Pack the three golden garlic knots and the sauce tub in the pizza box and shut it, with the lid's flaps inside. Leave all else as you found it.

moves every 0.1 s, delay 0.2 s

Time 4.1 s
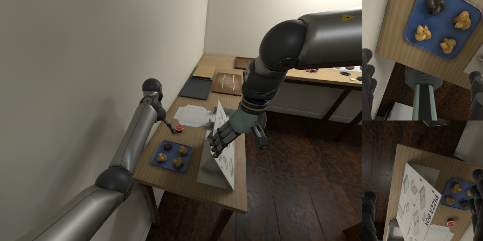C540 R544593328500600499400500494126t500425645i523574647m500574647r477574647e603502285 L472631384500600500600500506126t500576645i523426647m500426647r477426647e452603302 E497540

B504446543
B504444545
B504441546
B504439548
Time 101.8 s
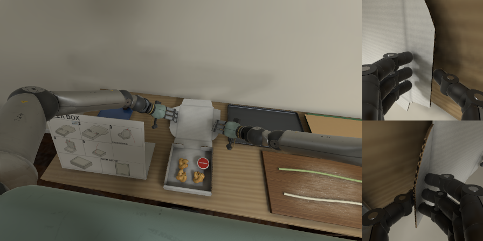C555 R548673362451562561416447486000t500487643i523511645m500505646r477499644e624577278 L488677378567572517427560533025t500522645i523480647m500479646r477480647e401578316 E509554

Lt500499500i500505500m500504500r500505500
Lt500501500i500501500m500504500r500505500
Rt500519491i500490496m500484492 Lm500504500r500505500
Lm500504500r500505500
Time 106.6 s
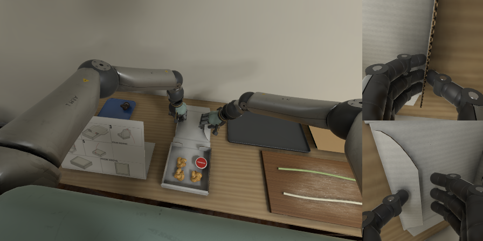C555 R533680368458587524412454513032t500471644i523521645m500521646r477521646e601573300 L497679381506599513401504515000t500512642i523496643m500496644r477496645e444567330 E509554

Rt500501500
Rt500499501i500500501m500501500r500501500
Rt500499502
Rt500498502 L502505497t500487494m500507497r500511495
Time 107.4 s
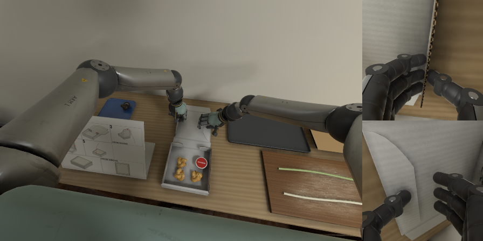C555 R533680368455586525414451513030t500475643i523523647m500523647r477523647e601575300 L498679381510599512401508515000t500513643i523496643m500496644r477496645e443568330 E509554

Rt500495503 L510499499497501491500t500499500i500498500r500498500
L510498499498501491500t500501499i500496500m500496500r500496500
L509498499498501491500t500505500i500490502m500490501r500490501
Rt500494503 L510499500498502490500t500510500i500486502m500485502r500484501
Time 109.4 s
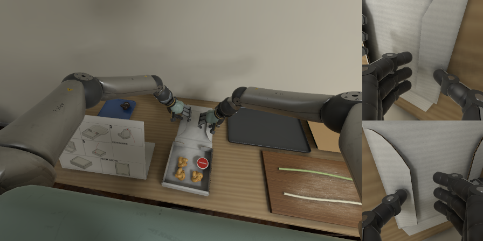C555 R534677367474594522406471516037t500469646i523523647m500523647r477523647e596570303 L506680381549587502414548515028t500523645i523477646m500478646r477478646e431575327 E509554

R511484496497500494500t500502500e495485504 Lt500508502
R510479495498500502500t500504499e510483498 Lt500509502
R505478488499500505500t500504499e517487495 Lt500510502
R497480481499499505500t500504499 Lt500511502
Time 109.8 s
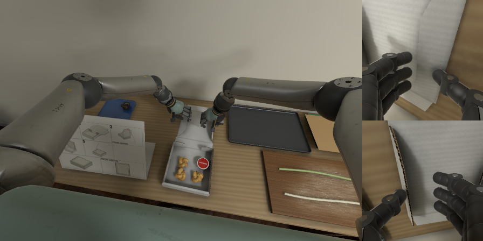C555 R539672366489598518402486517036t500469646i523523647m500523647r477523647e590563307 L506680381550587502414549515027t500523645i523477646m500478646r477478646e431575327 E509554

R488484476499499505500t500504499
R481488473499500504500t500504500 Lt500510502
R478491471499500503500 L501506495t500510502
R477492471499499504500 Lt500511502
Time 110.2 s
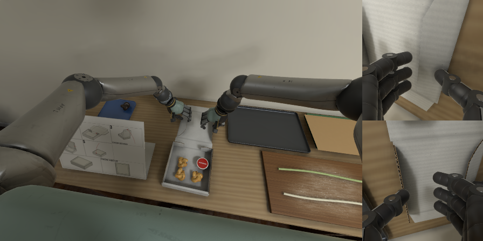C555 R534664356482597516404479517032t500474645i523523647m500523647r477523647e599559304 L506680381550587503414549515030t500525645i523477646m500478646r477478646e431576327 E509554

R478494471499499504500
R478497472499500503500e498503501 Lt500512502
R478501475500500502500e495502503
R478503476500500503500 L500506495499500500500t500512502
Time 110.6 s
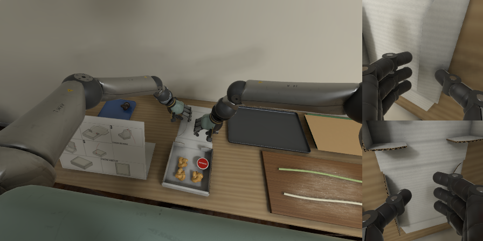C555 R524661344477596515405474517030t500476645i523523647m500523647r477523647e601559303 L506680381550587503414549515031t500526645i523477646m500478646r477478646e431576327 E509554

R478505478 L498501496500500504500
R479507478500500502500 L496497496501500509500
R478507478500499502500 L496494498502500513500t500508501
R480506478501499502500 L495492499503500517500t500495499
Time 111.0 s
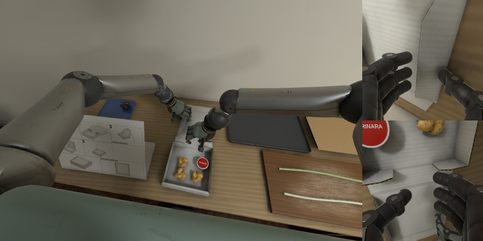C555 R515663334474595515406471517030t500476645i523523647m500523647r477523647e598562304 L505679380543590503411542515040t500535646i523477646m500478646r477477647e432573327 E509554

R488503485 L494494499503500520500t500490499
R496501494500500501500 L493498499503500521500t500489499
R500500499 L492500500502500517500t500492499
L490501501501500513500
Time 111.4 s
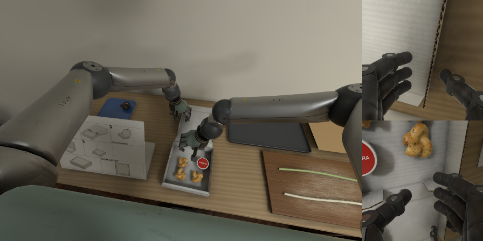C555 R509665328472595516406469516030t500476645i523523647m500523647r477523647e596565304 L502678381516598507403515517034t500530646i523477646m500478646r477477647e444567329 E509554

L488502501500500511500
L489502501499500509500
L493501500499500505500
hold
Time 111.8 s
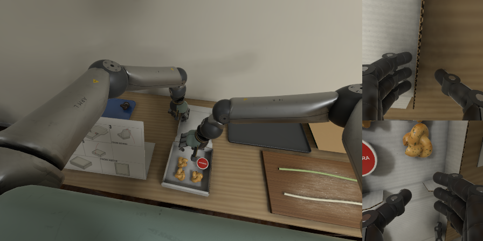C555 R509665328471595515406469516030t500476645i523523647m500523647r477523647e596565304 L496679382499600507402498517030t500525645i523477646m500478646r477477647e453567328 E509554

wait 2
L499499498
hold
R501500499
hold
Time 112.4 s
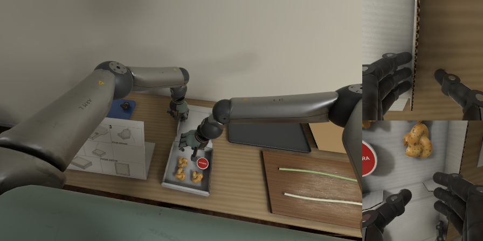C555 R509665328471595516406469516030t500476645i523523647m500523647r477523647e596565304 L496679382498600507402497517030t500525645i523477646m500478646r477477647e455568328 E509554

hold
hold
R500507499500501500500t500504500i500496500m500496500r500497500 L501499499t500497500i500503500m500503500r500503500
R501514499t500506500i500494500m500495500r500495500 L504499499500501500500t500495500i500504500m500505500r500505500
R502518499m500495500r500495500 L506499499500502500500i500504500
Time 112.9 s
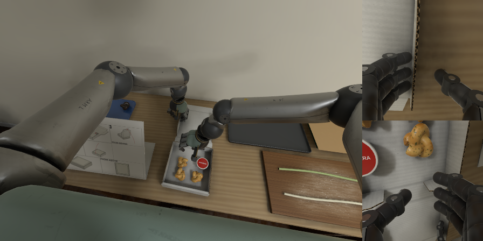C555 R509665328471595516406469516030t500476645i523523647m500523647r477523647e596565304 L496679382498600507402497517030t500525645i523477646m500478646r477477647e454568328 E509554

R502517500500501500500t500506500i500494500m500495500r500495500e495508500 L506499499t500495500i500504500m500505500r500505500
R501517500t500506500i500494500m500495500r500495500 Lt500495500i500504500m500505500r500505500
R501516499t500506500i500494500m500495500r500495500 Lt500495500i500504500m500505500r500505500
R501516498501501500500t500506500i500494500m500495500r500495500 Lt500495500i500504500m500505500r500505500
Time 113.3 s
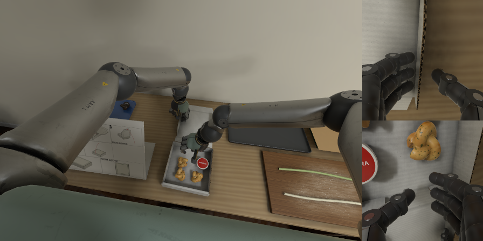C555 R510673328472595516407469518018t500482645i523516647m500517647r477517647e595570303 L498679382498600507402497519020t500520645i523482646m500483646r477483647e458568328 E509554

R501515499t500506500i500494500m500495500r500495500 Lt500495500i500504500m500505500r500505500
R501514499t500506500i500494500m500495500r500495500 Lt500495500i500504500m500505500r500505500
R500512499500500500500t500506500i500494500m500495500r500495500 L499499498501500500500t500495500i500504500m500505500r500505500
R500511499t500505500m500495500r500495500 L498496497504500500500t500495500i500504500m500505500r500505500
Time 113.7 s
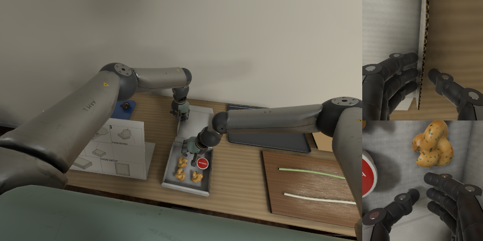C555 R511681328472595517407469518006t500488645i523509647m500511647r477511647e594575302 L498679382498600507402497519009t500515645i523486646m500488647r477488647e458568328 E509554

R500511499m500495500r500495500 L498491496508500499500t500495500i500504500m500505500r500505500
R499511499t500506497i500494497m500494497r500495498 L498487494512501498500t500495500i500504500m500502500r500504500
Rt500517491i500488495m500487494r500490495 L498483492515501497500t500500499i500504500m500500499r500501499e463482504
Rt500526483i500482492m500482491r500486492 L497481489518500495500t500501499i500505500e463482503
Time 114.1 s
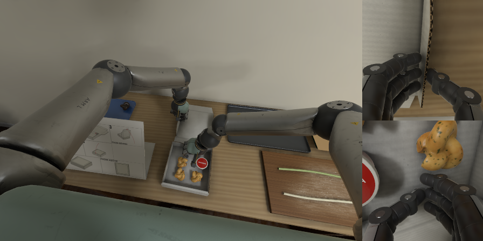C555 R510683329471594516407468518000t500495644i523506647m500509648r477507647e594576303 L498678382498599513402496519001t500511645i523490646m500492647r477492647e452566329 E509554

Rt500525483m500481491 L497479485521500495500t500488495i500505498m500508497r500508497
R505509497i500487495r500493497 L497477481524500495500t500476488i500510495m500514495r500513495
Rt500519486r500498499 L497477478525500495500t500468481i500515492m500518492r500517492
Rt500517488 L496478474527500495500t500470481i500516491r500517491e485498498
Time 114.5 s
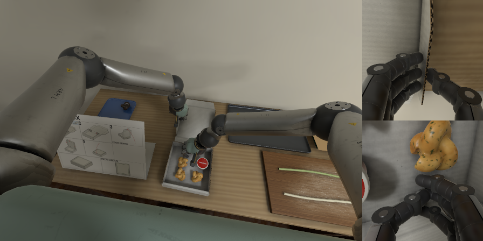C555 R509684329470594516407468519000t500503640i523499643m500513648r477493640e594577302 L498668377505590544402497518000t500510645i523492647m500493646r477494647e434558330 E509554

Rt500515489i500490496 L496481472527500496500
L495484472525500496500t500472482i500515492m500518491
L495488474523500496500
Rt500511493i500497501m500479492r500503502 L496491479519500497500
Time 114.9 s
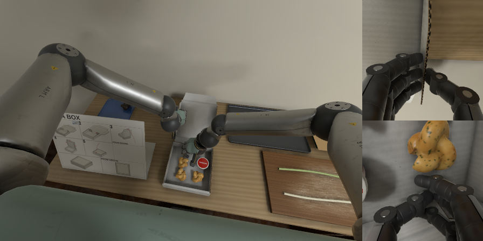C555 R509684329470594516407468519000t500506639i523497642m500513648r477492639e594577303 L496658368511565575401498517000t500508644i523493646m500494647r477494647e429559330 E509554

Rt500505496i500502503m500484494r500506503 L498494484514500498500
Rt500499499i500505504m500487495r500508504 L499497491508500499500
Rt500494502i500507506m500491497r500509505
Rt500491503i500509506m500493498r500508504 L500500499501500501500
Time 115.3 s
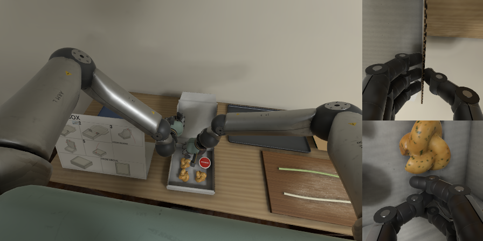C555 R510684329471594516407468519000t500504640i523493640m500514649r477495641e594577303 L494654360514544589401499516000t500508644i523492646m500493647r477494647e435560331 E509554

Rr500506503
Ri500508506
Rt500503499i500505505m500491497r500499500 L499500499501500500500
Rt500514492i500500502m500485494r500492496 L499497493504500500500
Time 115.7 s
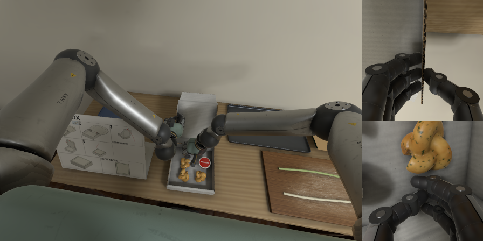C555 R510684329471594516407468518000t500498641i523495640m500512648r477504646e594577303 L494654360514543589401498517000t500508644i523492646m500493647r477495647e435561331 E509554

Rt500523485i500495499m500479490r500486493 L498493487506500499500
Ri500495499 L498492484507500499500t500473484i500516492r500518491
Rt500517488r500493496 L498492484508500500500
Rt500515489m500478490r500498499 L498492484508500500500
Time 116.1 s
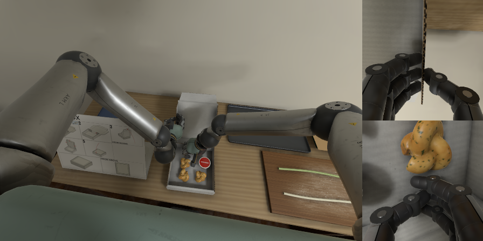C555 R510684329471594516407468519000t500504639i523494640m500512648r477495641e594577303 L493652356515537592401499517000t500508644i523492646m500493647r477495646e436563330 E509554

Rt500515490i500496500m500477490 L498493484507499499500e499516497
L498493485506499499500e495518496
L497493486505500500500e496513497
Rt500510493i500499502m500480492r500503502 L498492487504500500500
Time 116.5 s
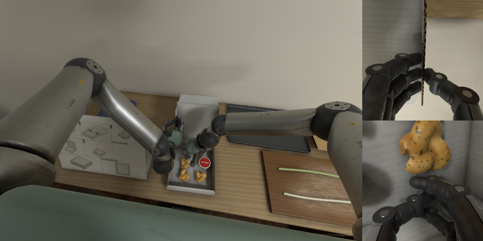C555 R510684329471594516407468519000t500505638i523493639m500513648r477491639e594577303 L493649351515527595401498516000t500508644i523492646m500494647r477495646e437567330 E509554

Rt500504496i500502503m500484494r500506503 L499493488
Rt500498500i500505505m500488496r500509505 L500498498
Rt500493502i500508505m500492497r500510504 L501503508498499500500
Rt500491503i500509506m500494498r500509503 L501506512495500500500
